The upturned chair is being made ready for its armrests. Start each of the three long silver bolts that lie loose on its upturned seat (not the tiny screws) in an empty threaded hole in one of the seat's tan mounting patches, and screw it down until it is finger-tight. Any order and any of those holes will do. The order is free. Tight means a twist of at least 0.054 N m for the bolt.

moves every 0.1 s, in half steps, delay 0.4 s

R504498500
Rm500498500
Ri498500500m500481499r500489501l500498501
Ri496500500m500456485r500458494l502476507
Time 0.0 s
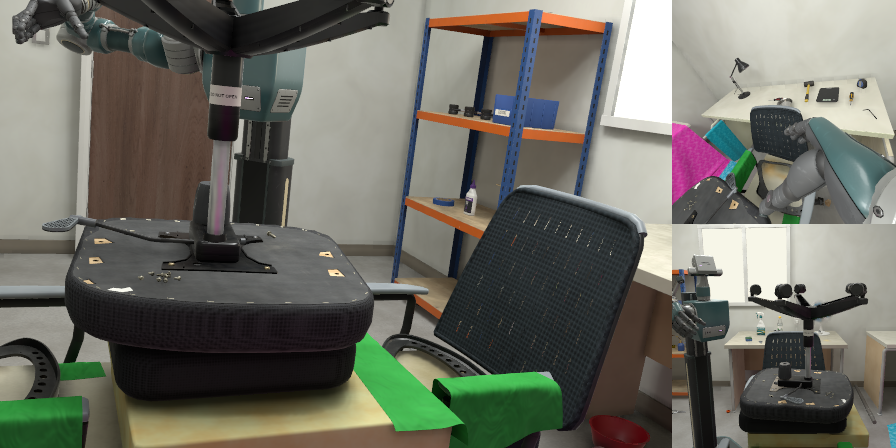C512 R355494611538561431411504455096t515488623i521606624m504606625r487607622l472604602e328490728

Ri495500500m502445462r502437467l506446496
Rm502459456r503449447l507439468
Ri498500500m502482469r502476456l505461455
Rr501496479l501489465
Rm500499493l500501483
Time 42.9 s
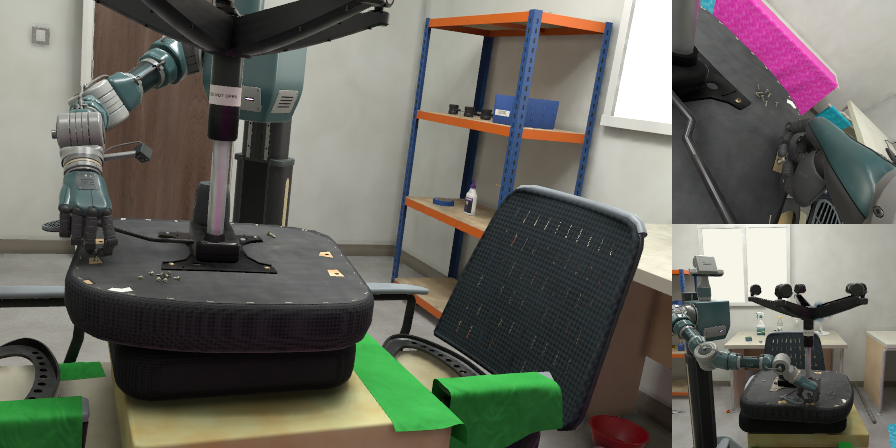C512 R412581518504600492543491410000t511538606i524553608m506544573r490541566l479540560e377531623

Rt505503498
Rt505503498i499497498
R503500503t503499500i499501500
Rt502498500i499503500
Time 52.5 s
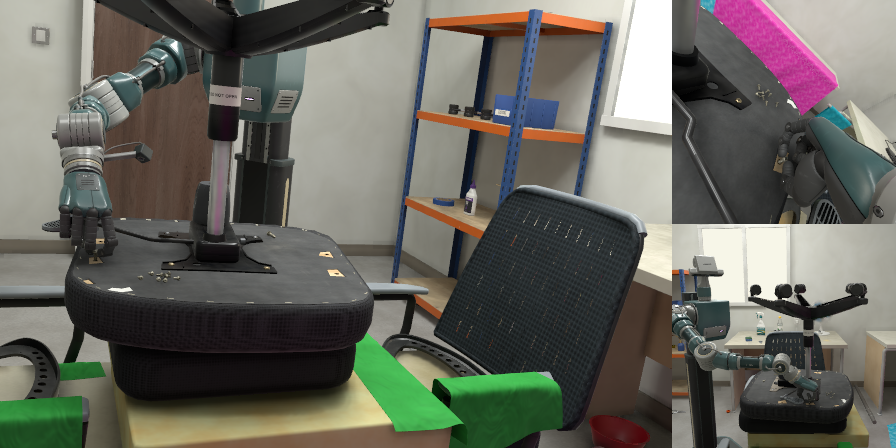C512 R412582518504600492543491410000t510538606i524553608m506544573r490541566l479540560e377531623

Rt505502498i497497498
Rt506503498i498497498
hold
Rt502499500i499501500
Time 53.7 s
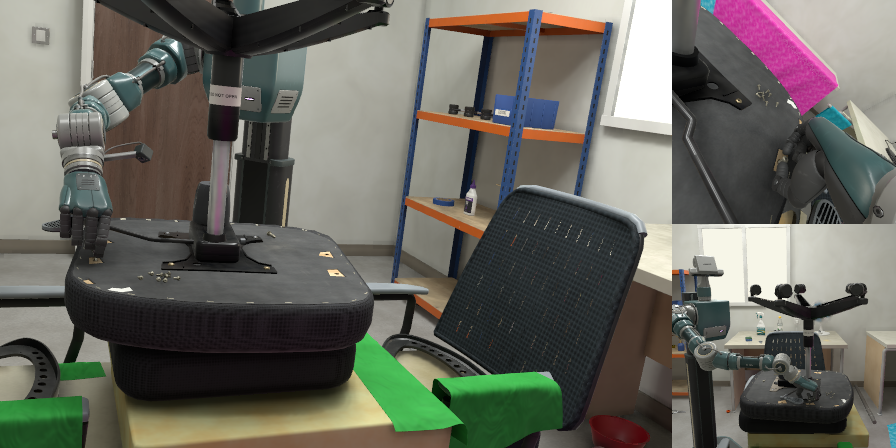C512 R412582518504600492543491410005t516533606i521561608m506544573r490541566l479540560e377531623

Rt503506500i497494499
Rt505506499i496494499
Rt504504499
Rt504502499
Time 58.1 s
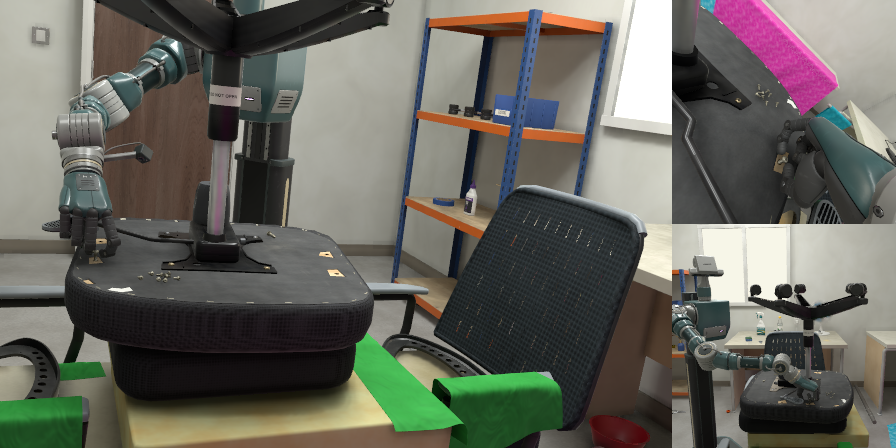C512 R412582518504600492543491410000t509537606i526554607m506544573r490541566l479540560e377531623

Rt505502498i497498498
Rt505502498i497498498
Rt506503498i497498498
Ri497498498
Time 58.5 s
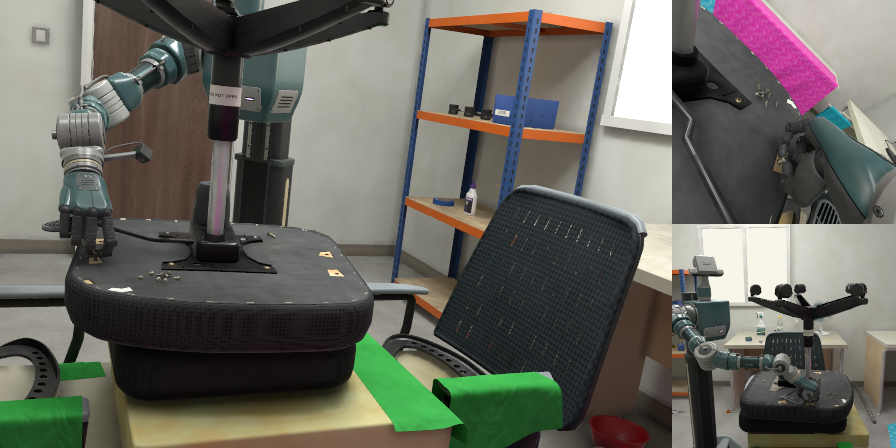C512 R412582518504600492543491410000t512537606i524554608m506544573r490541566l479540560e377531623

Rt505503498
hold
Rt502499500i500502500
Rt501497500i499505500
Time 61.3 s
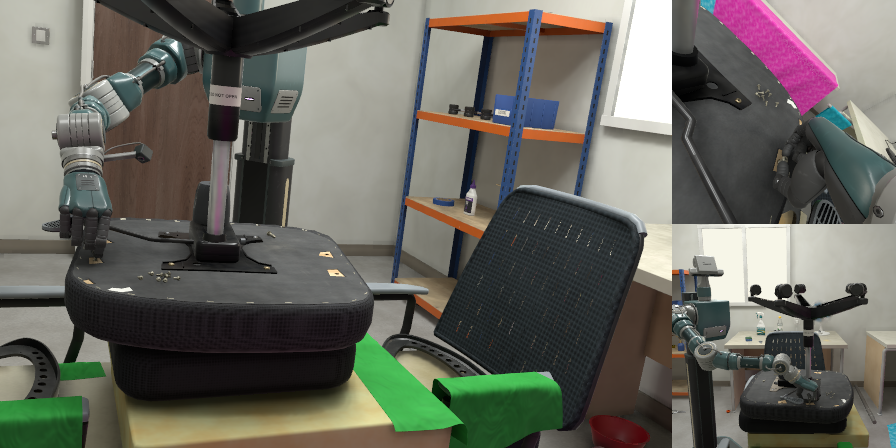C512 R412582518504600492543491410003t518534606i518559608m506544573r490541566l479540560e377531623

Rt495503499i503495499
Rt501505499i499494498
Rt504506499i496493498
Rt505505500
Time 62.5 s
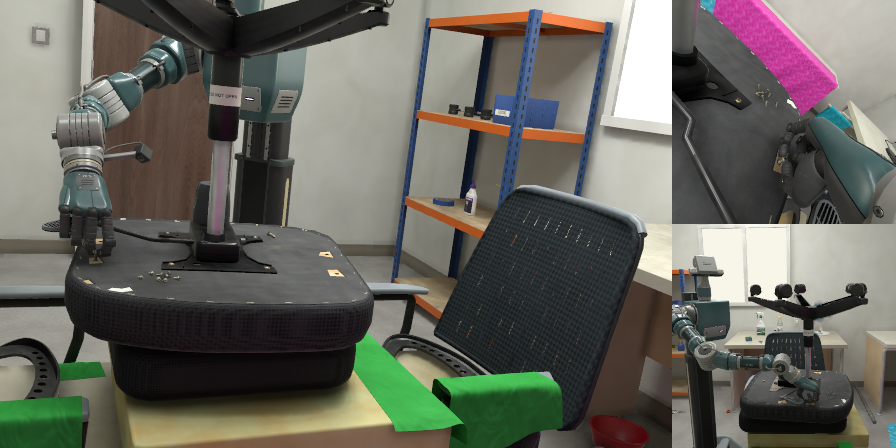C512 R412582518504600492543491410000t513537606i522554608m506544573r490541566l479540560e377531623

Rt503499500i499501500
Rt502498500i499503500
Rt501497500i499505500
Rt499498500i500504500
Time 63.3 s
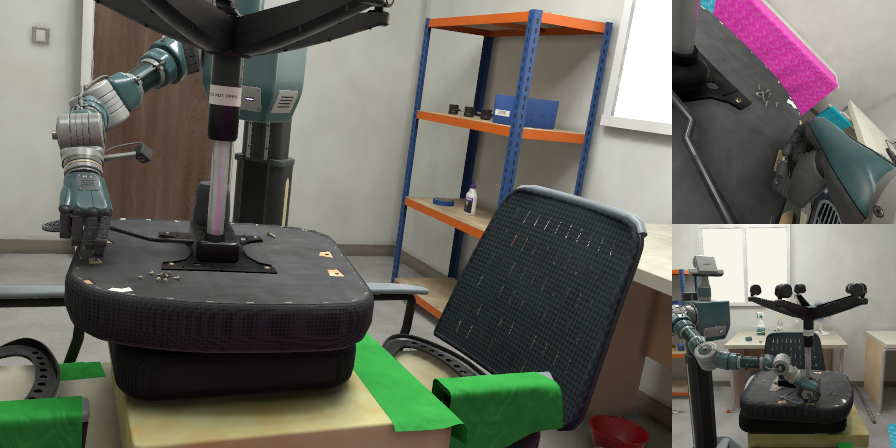C512 R412582518504600492543491410005t518533606i518560608m506544573r490541566l479540560e377531623

Rt499504500i500495499
Rt503506499i497494498
Rt505506499i496494498
Rt504504499
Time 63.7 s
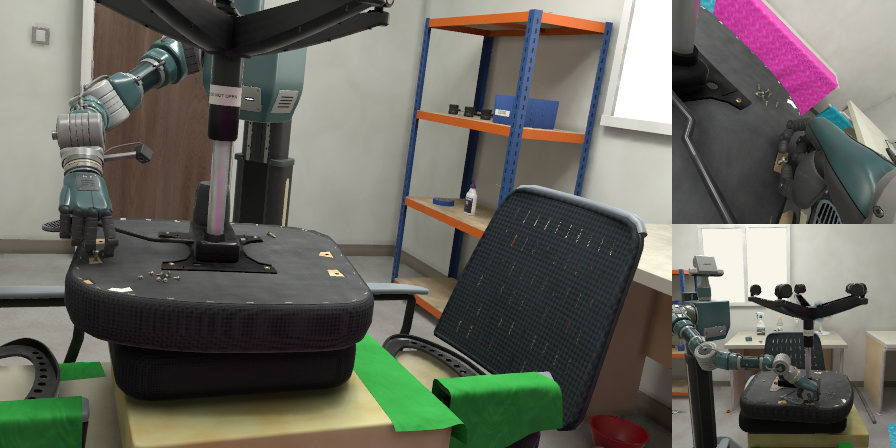C512 R412582518504600492543491410002t508534606i528557608m506544573r490541566l479540560e377531623

hold
Rt504502499i498498499
Rt505502498i497498498
Rt505502498i496498498
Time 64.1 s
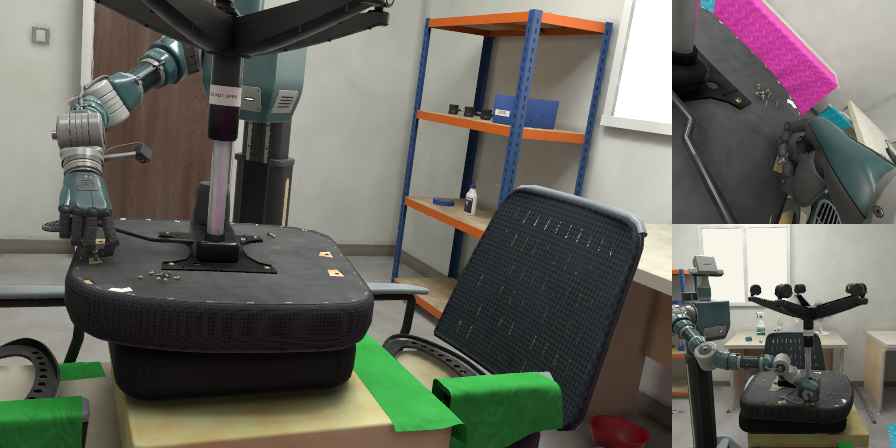C512 R412582518504600492543491410000t511538606i525553607m506544573r490541566l479540560e377531623

Rt505502498i496498498
Rt505503498
Rt505503498
hold
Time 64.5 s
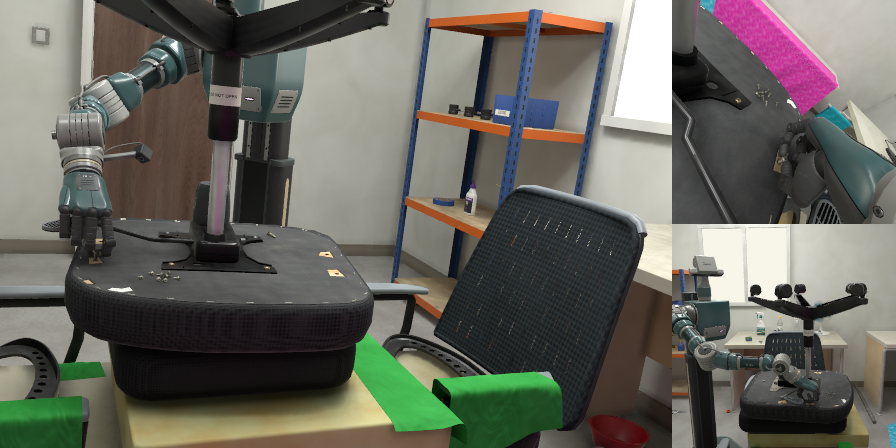C512 R412582518504600492543491410000t513536606i522554608m506544573r490541566l479540560e377531623

Rt502499500i499502500
Rt502498500i499505500
Rt501497500
Rt497498500i502503500
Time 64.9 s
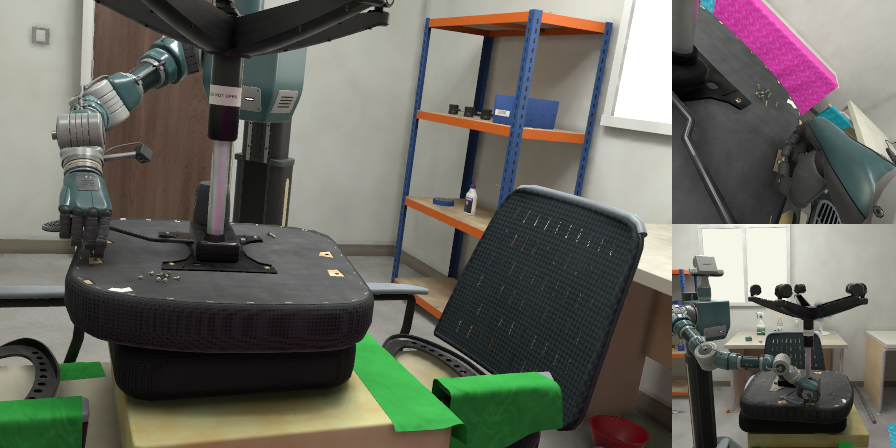C512 R412582518504600492543491410000t517535606i519555608m506544573r490541566l479540560e377531623

Rt493500500i507500500
Rt490502500i509497500
Rt492503500
Rt497503500i502495500
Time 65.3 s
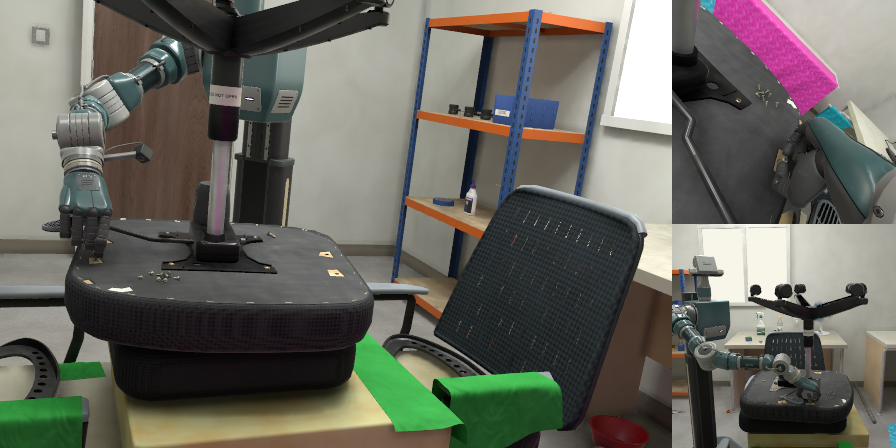C512 R412582518504600492543491410005t517532606i520560608m506544573r490541566l479540560e377531623

Rt502505499i498494499
Rt504506498i496493498
R501500503t504505499
Rt504503499
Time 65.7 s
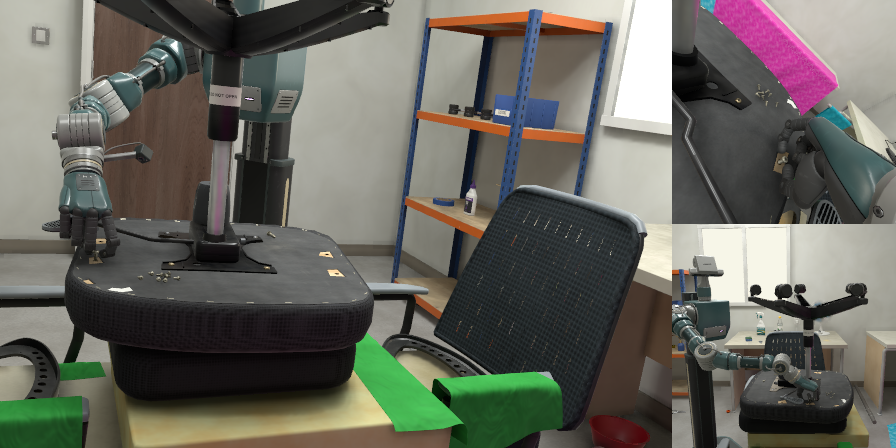C512 R412582518504600492543491410000t508535606i527556608m506544573r490541566l479540560e377531623

Ri497498499
Rt505502499
Ri497498499
Rt505502498i497498498
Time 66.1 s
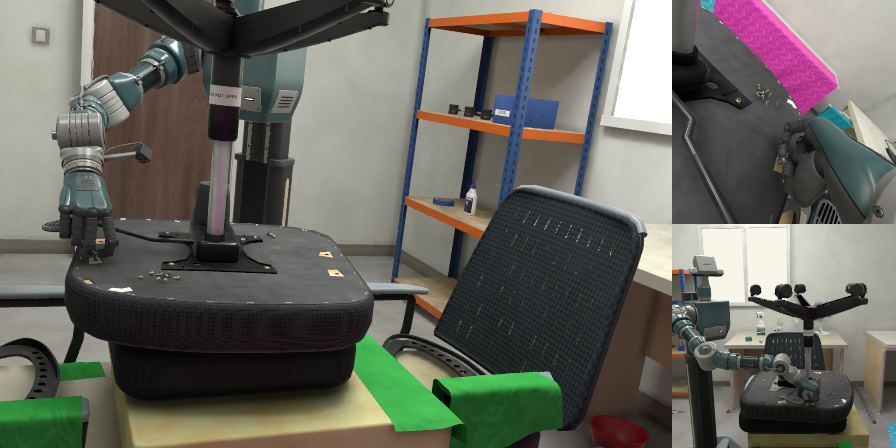C512 R412582518504600492543491410000t511538606i525553608m506544573r490541566l479540560e377531623

Rt506502498i497498498
hold
Ri499497498
Rt502499500i499501500
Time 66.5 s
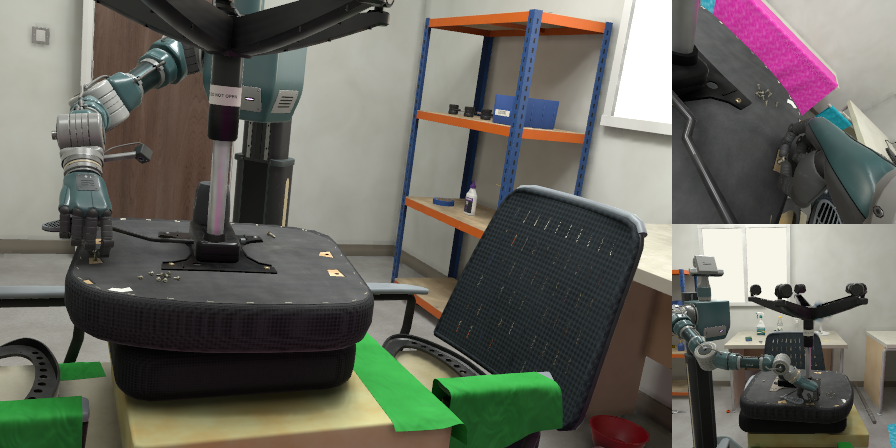C512 R412582518504600492543491410000t513536606i522555608m506544573r490541566l479540560e377531623

Rt502498500i499504500
Rt501497500i499505500
Rt499498500i501503500
Rt494499500i505501500
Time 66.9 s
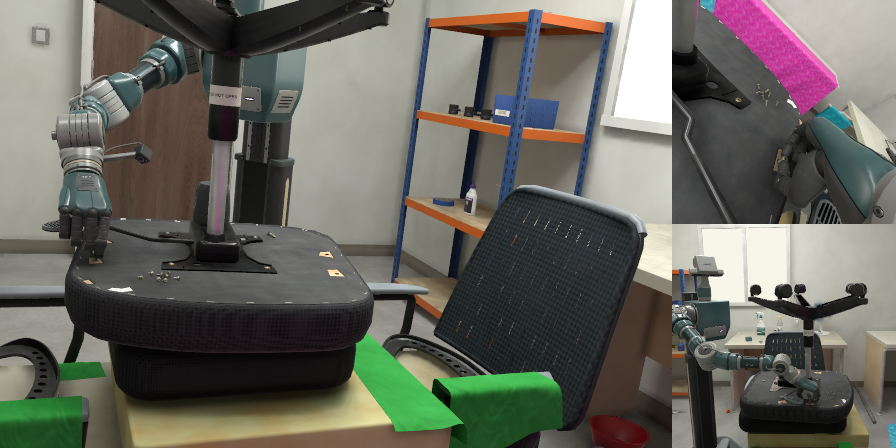C512 R412582518504600492543491410000t517535606i519556608m506544573r490541566l479540560e377531623

Rt491501500i508498500
Rt491502500i508496499
Rt495503500i504496499
Rt500505500i500495499
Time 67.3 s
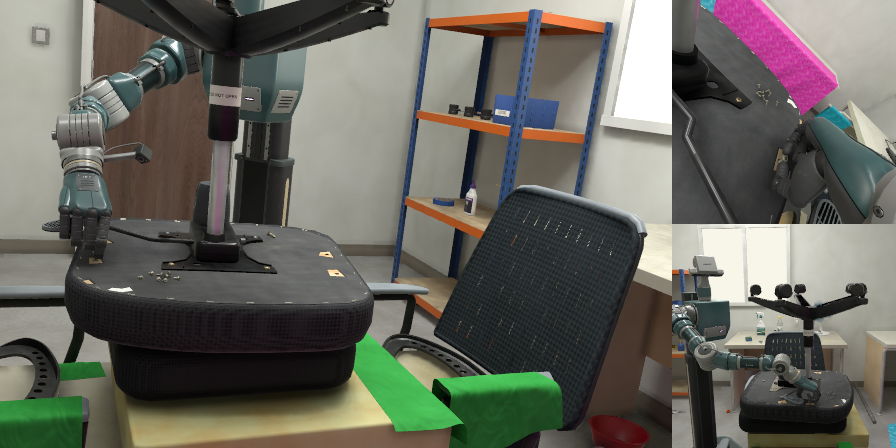C512 R412582518504600492543491410005t515533606i522560608m506544573r490541566l479540560e377531623

Rt504506499i497494499
Rt504506499i496494499
Rt504503499
Ri497498499
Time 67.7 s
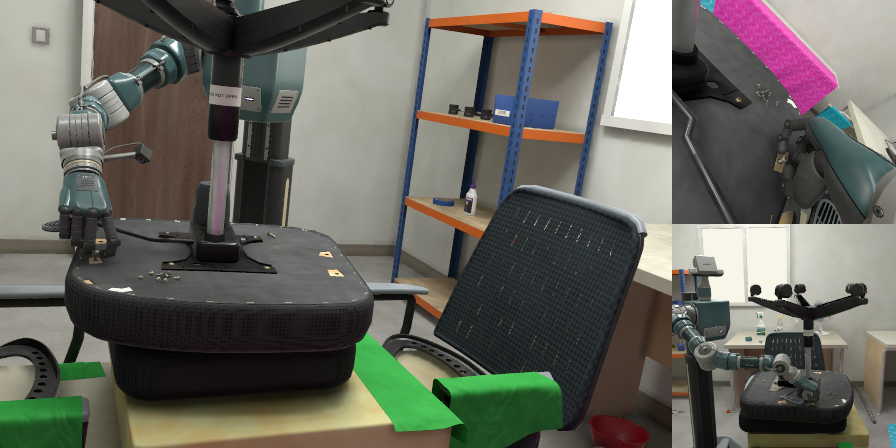C512 R412582518504600492543491410000t508536606i527556607m506544573r490541566l479540560e377531623

Rt504502499
Rt505502498i497498498
Rt505502498i497498498
Rt506502498i497498498
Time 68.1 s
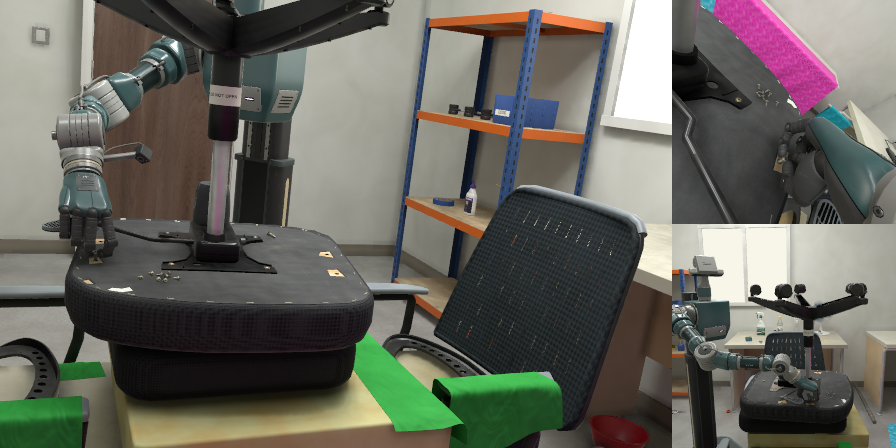C512 R412582518504600492543491410000t511538606i524553608m506544573r490541566l479540560e377531623

hold
Rt505503498i499497498
hold
Rt502498500i499502500
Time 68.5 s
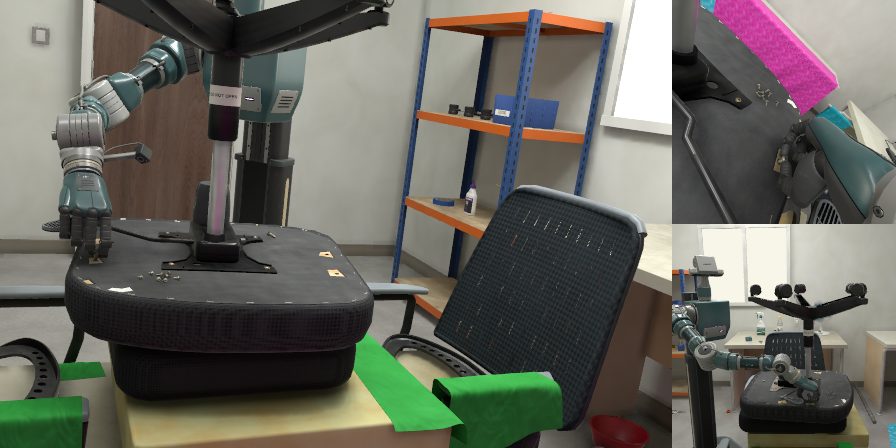C512 R412582518504600492543491410000t514536606i521555608m506544573r490541566l479540560e377531623

Rt501497500i499505500
Rt500497500
Rt496499500i503502500
Rt492500500i507499500
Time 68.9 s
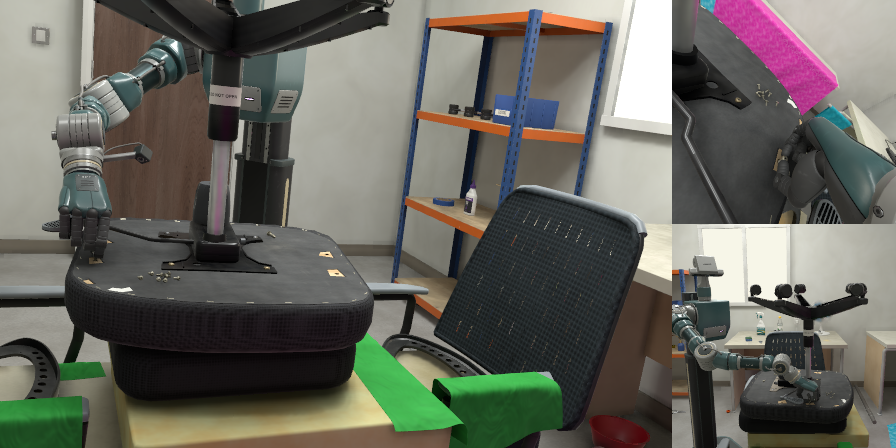C512 R412582518504600492543491410000t518535606i519556608m506544573r490541566l479540560e377531623

Rt490502500i509497499
Rt493502500i506496499
Rt498504500i502495499
Rt502505499i497494499
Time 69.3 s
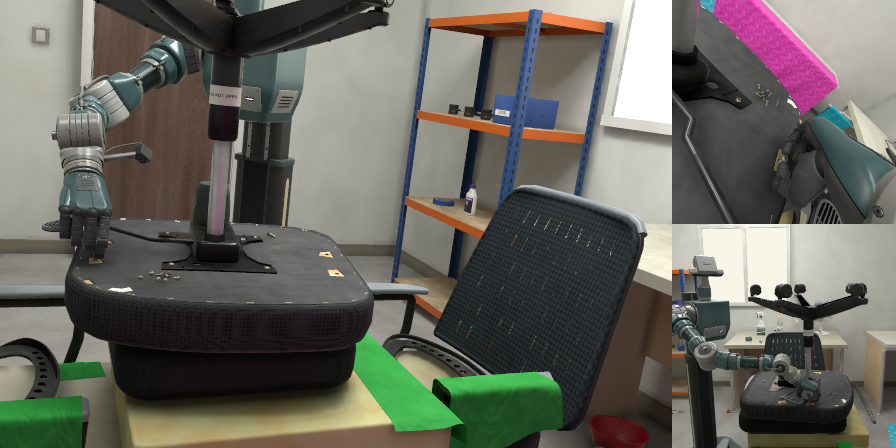C512 R412582518504600492543491410004t513533606i523560608m506544573r490541566l479540560e377531623

Rt504506499i495494499
Rt504504499
Rt504502500
Rt504502499
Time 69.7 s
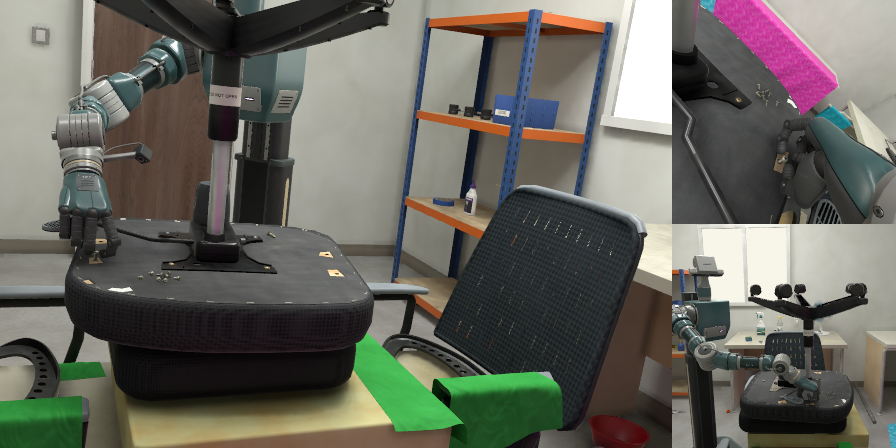C512 R412582518504600492543491410000t509538605i526554607m506544573r490541566l479540560e377531623

Rt505502499i498498498
Ri497498498
Rt506502498i497498498
Ri497497498
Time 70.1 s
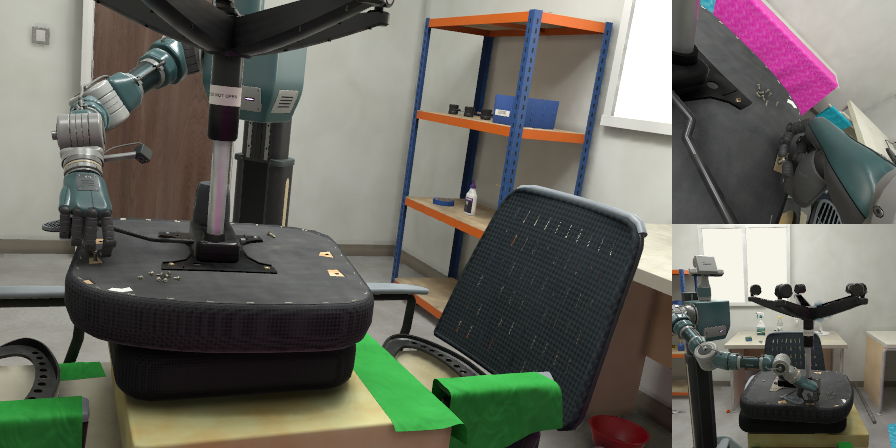C512 R412582518504600492543491410000t511538606i524554608m506544573r490541566l479540560e377531623

Rt505503498i498497498
hold
Rt502499500i499501500
Rt502498500i500504500
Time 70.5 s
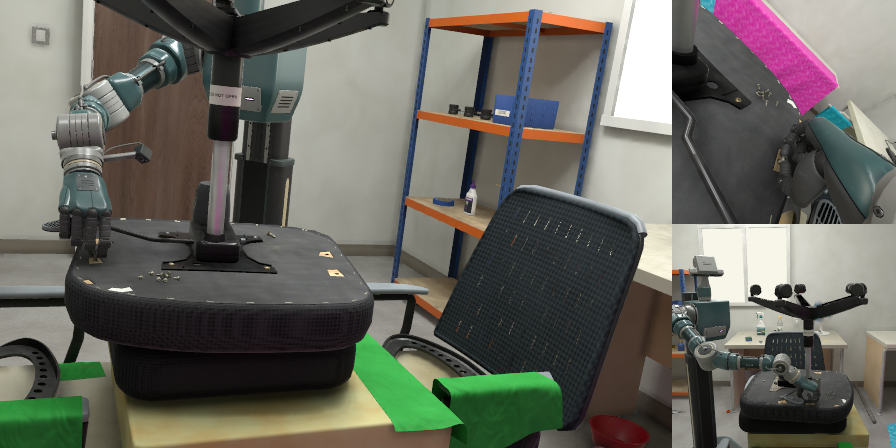C512 R412582518504600492543491410000t515536606i520556608m506544573r490541566l479540560e377531623

Rt501497500i499505500
Rt498498500i502503500
Rt494499500i506500500
Rt491501500i509497500
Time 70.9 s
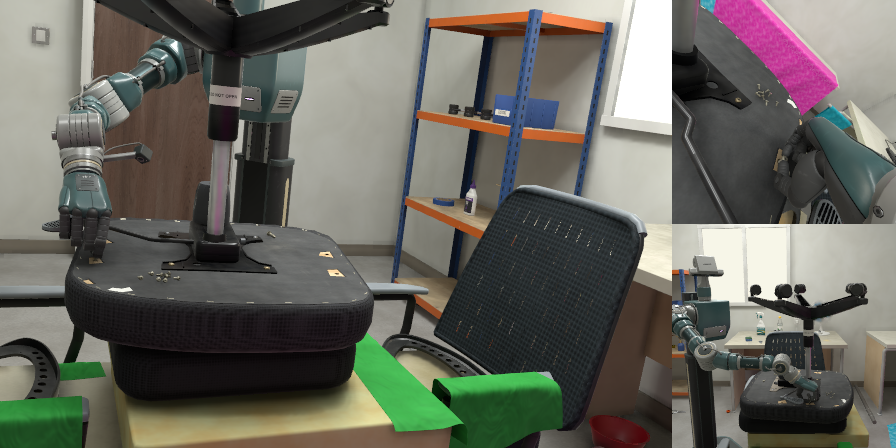C512 R412582518504600492543491410001t518535606i518557608m506544573r490541566l479540560e377531623

Rt491502500
Rt495503500i503496499
Rt501505500i499495499
Rt504506499i496493498
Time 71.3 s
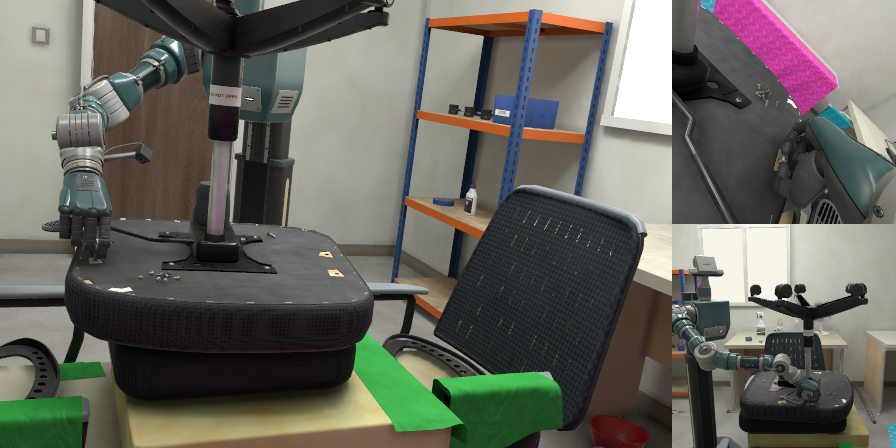C512 R412582518504600492543491410004t513533606i524559608m506544573r490541566l479540560e377531623

Rt505505499
hold
Rt504502499i498498499
Ri497498499
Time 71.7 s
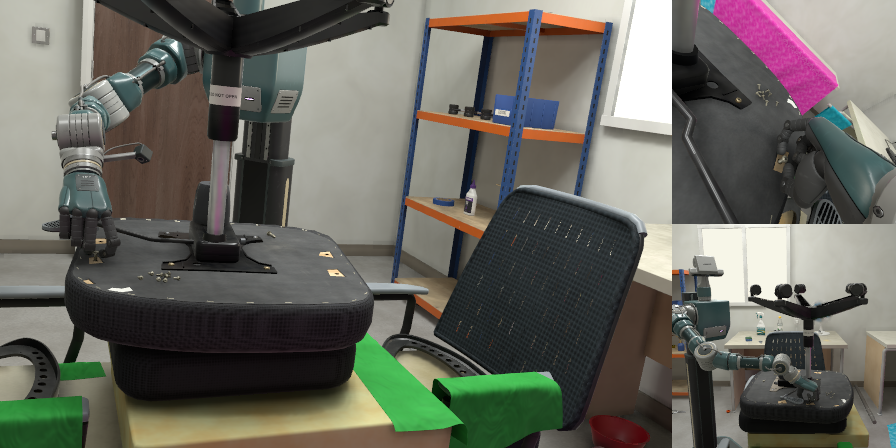C512 R412582518504600492543491410000t510538606i526554607m506544573r490541566l479540560e377531623

Rt505502498
Rt505502498i497498498
Rt505502498i497498498
Rt505503498
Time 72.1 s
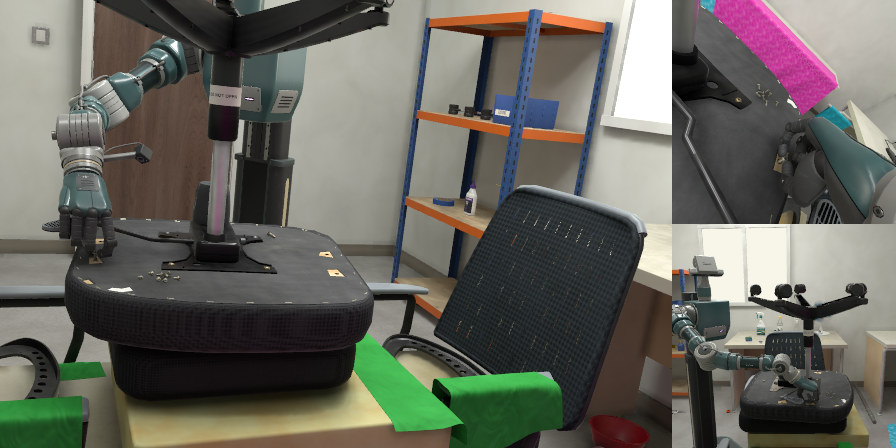C512 R412582518504600492543491410000t512537606i524554608m506544573r490541566l479540560e377531623

Rt505503498
Rt503499500i499500500
Rt502498500i499503500
Rt501497500i499505500
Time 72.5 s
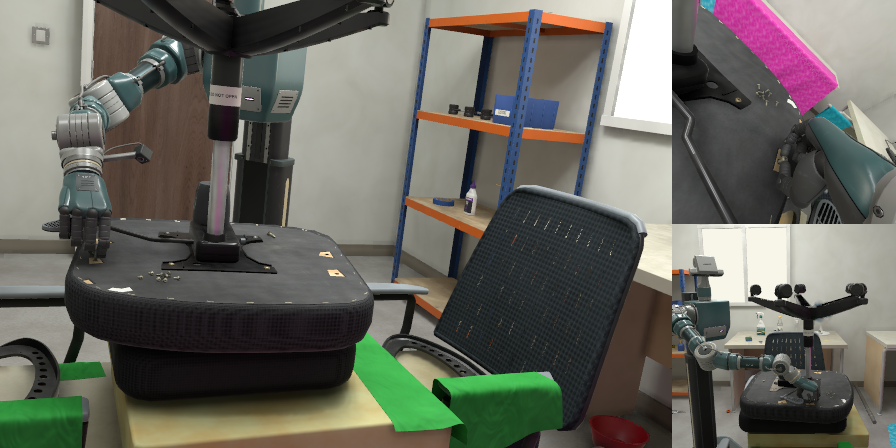C512 R412582518504600492543491410000t516536606i520556608m506544573r490541566l479540560e377531623

Rt499498500i501504500
Rt495499500i504502500
Rt491501500i507498500
Rt490502500i508496499
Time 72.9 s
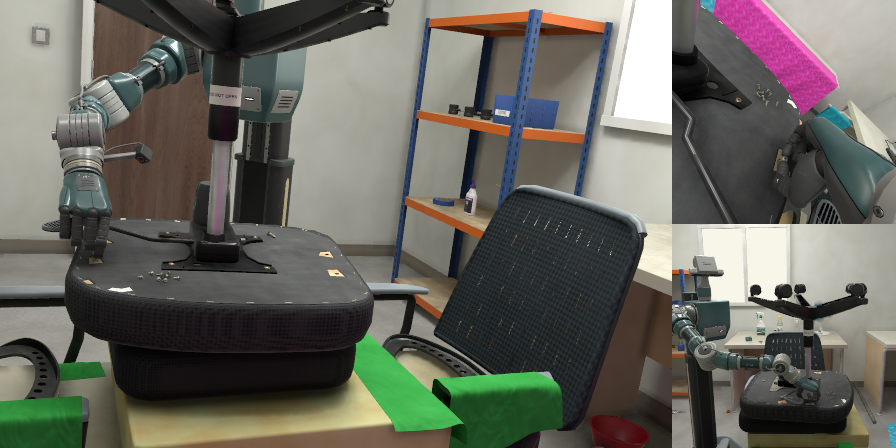C512 R412582518504600492543491410003t519534606i518559608m506544573r490541566l479540560e377531623

Rt494503500i505496499
Rt499504500i501495499
Rt503506499i497494499
Rt505506499i496494499
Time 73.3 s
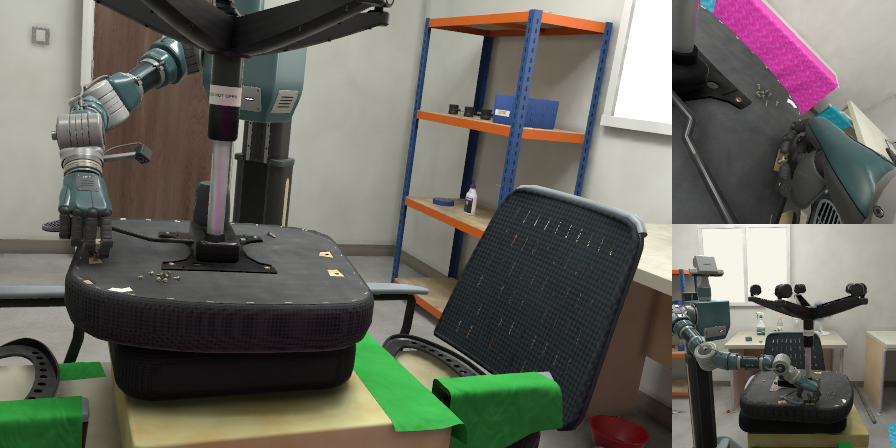C512 R412582518504600492543491410002t509534606i527558608m506544573r490541566l479540560e377531623

Rt505503499
hold
Rt504502499i497498498
Rt504502499
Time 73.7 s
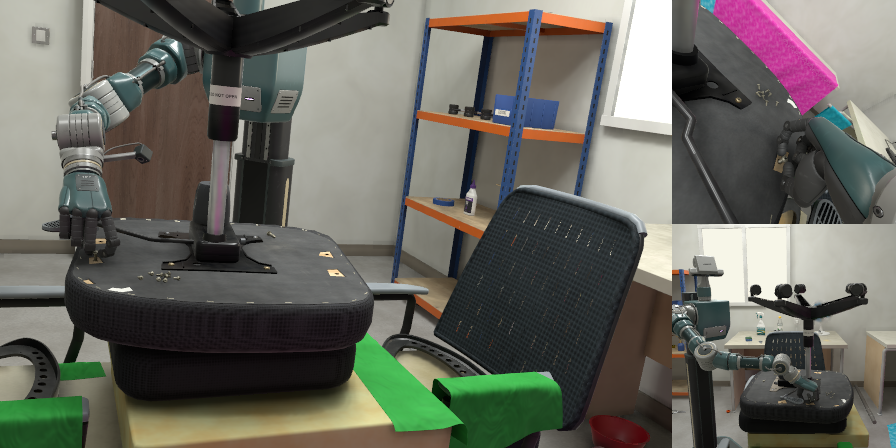C512 R412582518504600492543491410000t510538606i525553607m506544573r490541566l479540560e377531623

Rt505502499i497498498
Rt505502498i497498498
Rt506503498i497497498
Rt505503498i498497498
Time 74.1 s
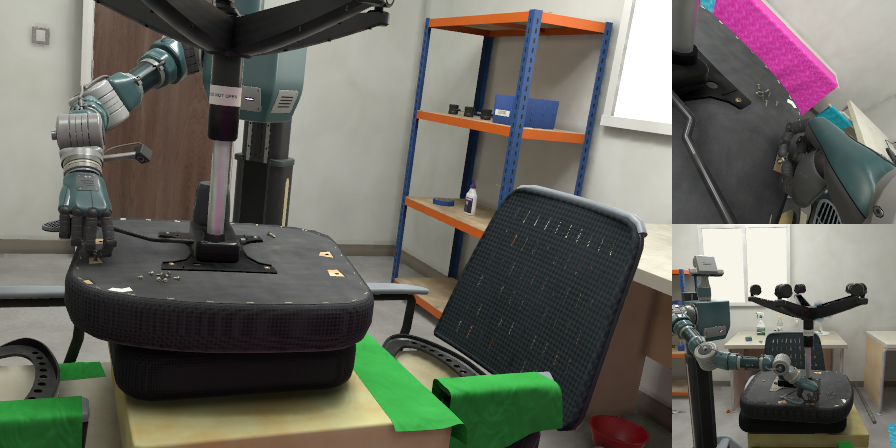C512 R412582518504600492543491410000t512537606i523554608m506544573r490541566l479540560e377531623

hold
Rt502499500i500502500
Rt501497500i499505500
hold
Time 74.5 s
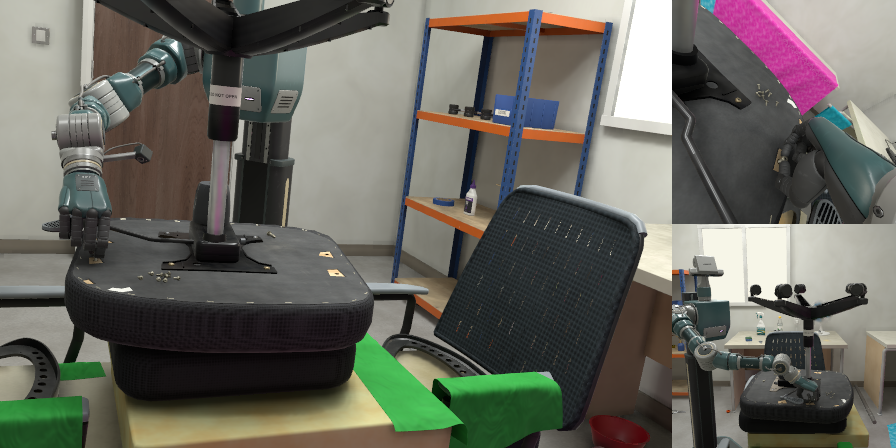C512 R412582518504600492543491410000t517536606i519556608m506544573r490541566l479540560e377531623

Rt497498500i502503500
Rt493500500i507499500
Rt490501500i509497500
Rt492502500i506496500
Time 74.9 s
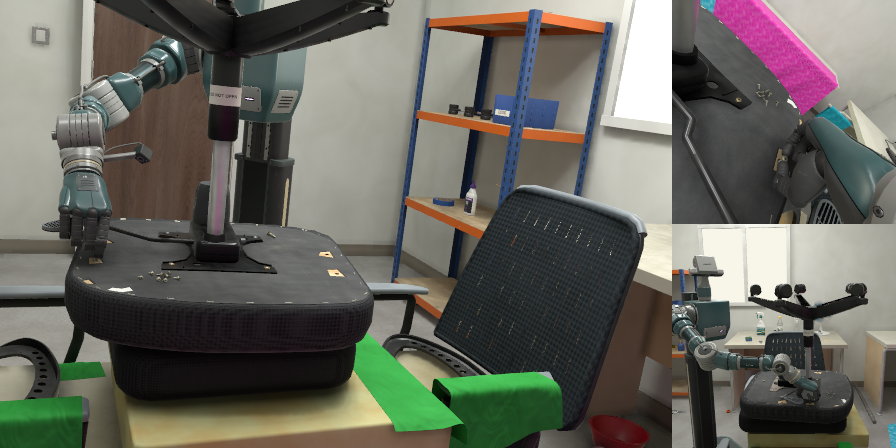C512 R412582518504600492543491410004t518533606i518560608m506544573r490541566l479540560e377531623

Rt497503500i502495499
Rt502505499i498494498
Rt504506499i496494498
Rt505505499
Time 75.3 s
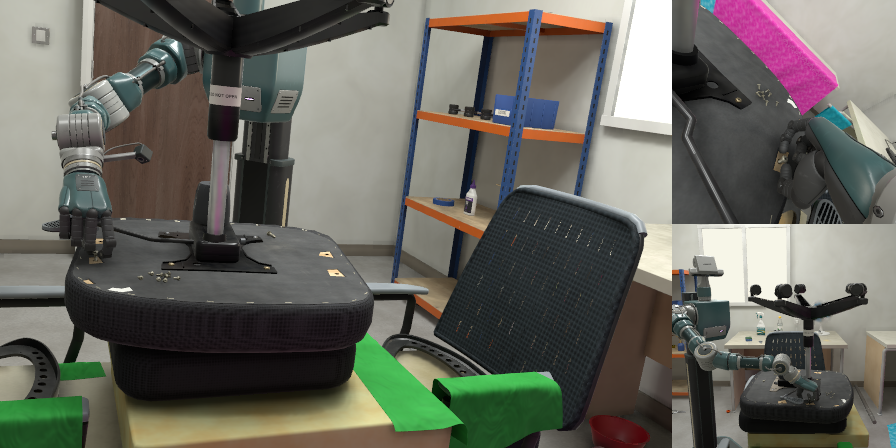C512 R412582518504600492543491410002t509534606i527558608m506544573r490541566l479540560e377531623

Rt504503499
Rt504502499i498498499
R504500502t504502499
Rt505502499i497498499
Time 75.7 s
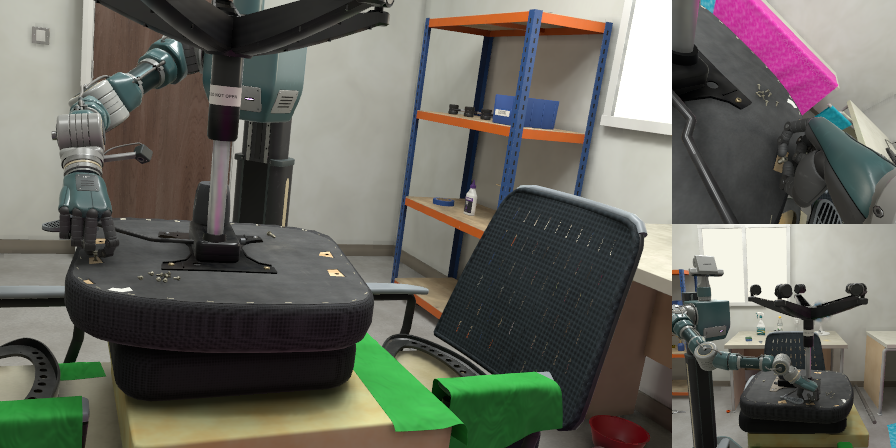C512 R412582518504600492543491410000t511538606i524553607m506544573r490541566l479540560e377531623

Rt505502498i497498498
Rt506503498i497498498
Rt505503498i498497498
hold
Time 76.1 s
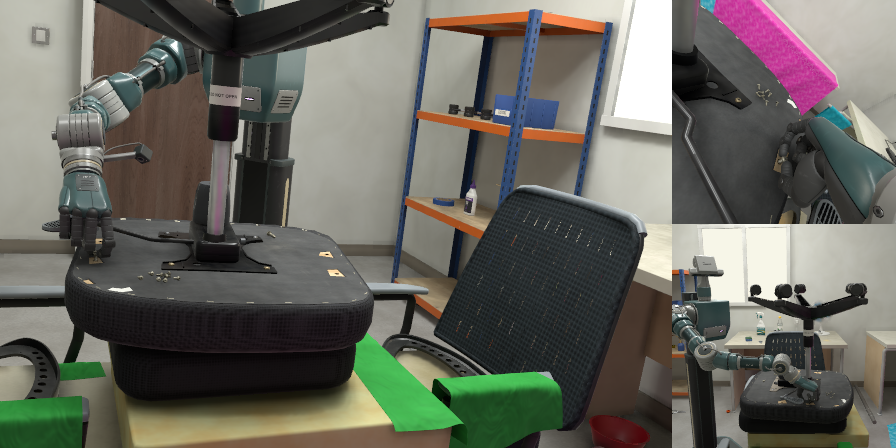C512 R412582518504600492543491410000t513537606i522554608m506544573r490541566l479540560e377531623

Rt502499500i499501500
Rt502498500i499504500
Rt502497500i499505500
Rt499498500i501504500
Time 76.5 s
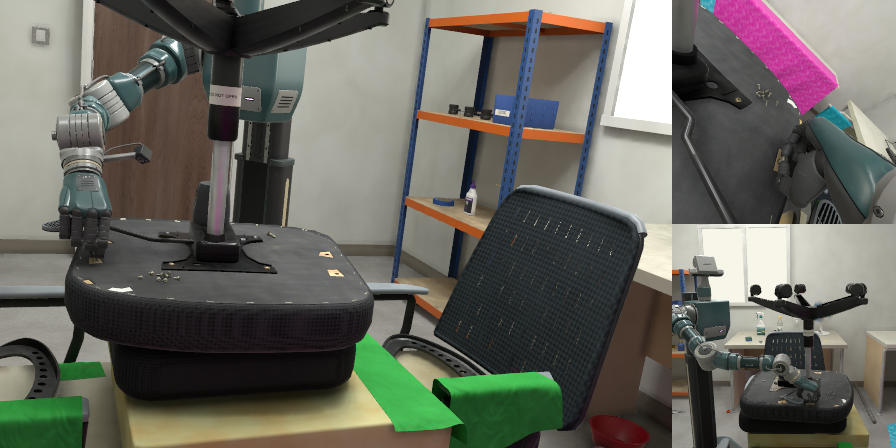C512 R412582518504600492543491410000t517536606i519556608m506544573r490541566l479540560e377531623

Rt494499500i505501500
Rt491501500i508498500
Rt491502500i508496500
Rt495503500i504496500
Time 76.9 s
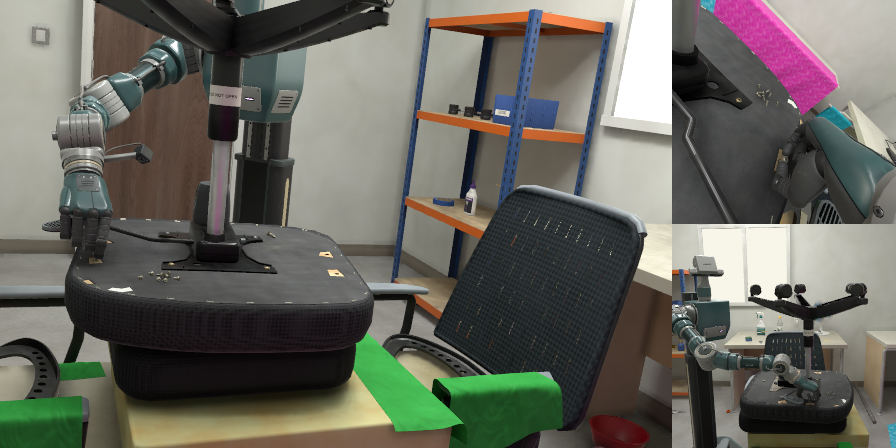C512 R412582518504600492543491410005t518533606i519560608m506544573r490541566l479540560e377531623

Rt500505499i500495499
Rt503506499i496494499
Rt504506498i496494498
Rt504503499
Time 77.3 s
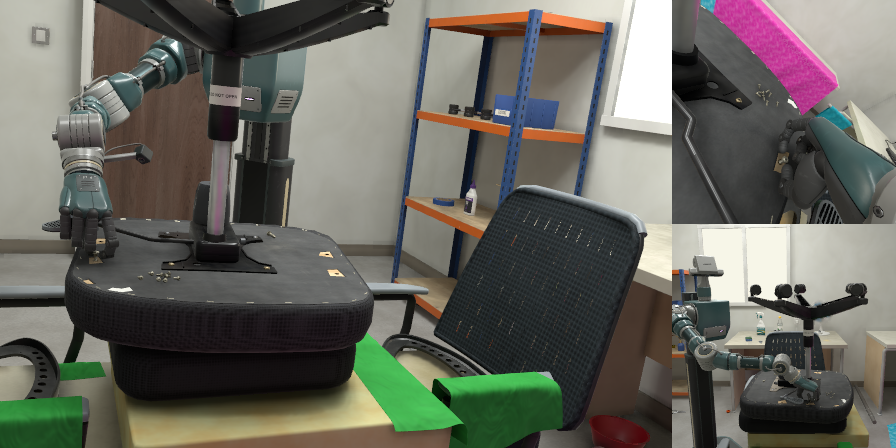C512 R412582518504600492543491410001t508534606i528557608m506544573r490541566l479540560e377531623

Ri498498499
Rt504502499
Rt505502499i497498499
Rt506502498i497498498
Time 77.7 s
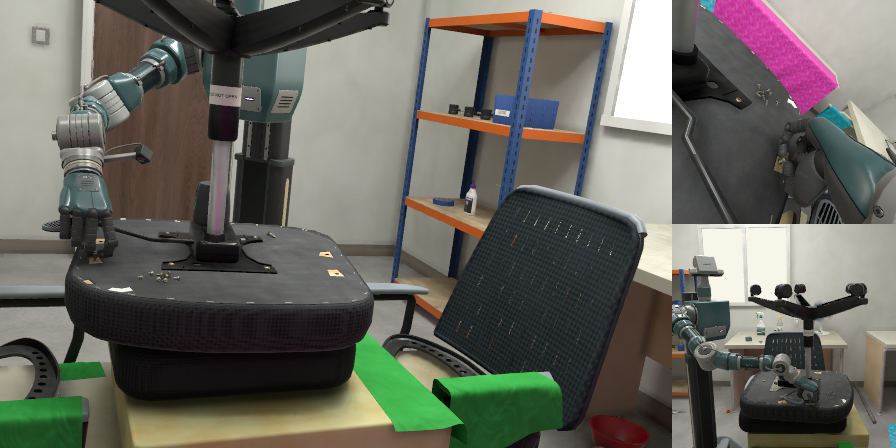C512 R412582518504600492543491410000t510538606i525553607m506544573r490541566l479540560e377531623

Ri497498498
Rt505503498i497498498
Rt505504498
hold
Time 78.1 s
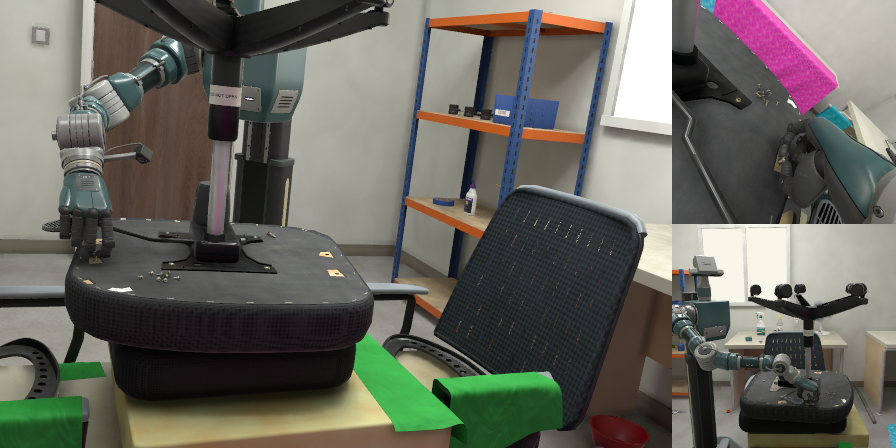C512 R412582518504600492543491410000t514536606i521555608m506544573r490541566l479540560e377531623

Rt502499500i499503500
Rt501497500i499505500
Rt500497500i500505500
Rt496499500i503502500
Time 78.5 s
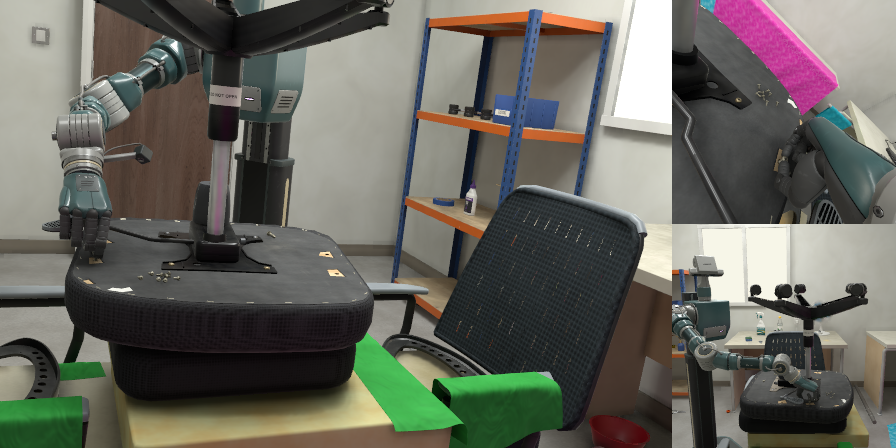C512 R412582518504600492543491410000t517535606i519556608m506544573r490541566l479540560e377531623

Rt492501500i507499500
Rt490502500i509496500
Rt493502500
Rt498503500i501495499
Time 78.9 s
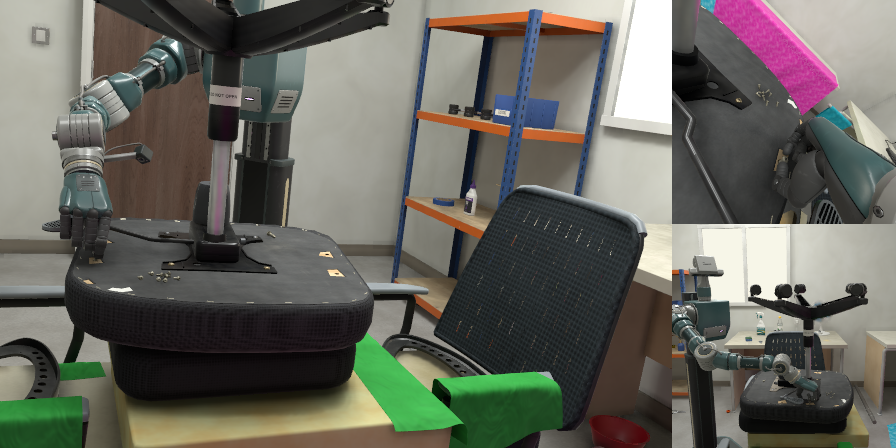C512 R412582518504600492543491410005t516533606i520561608m506544573r490541566l479540560e377531623

Rt503505499i497494498
Rt505506499i496494498
hold
Rt504503499i498498499
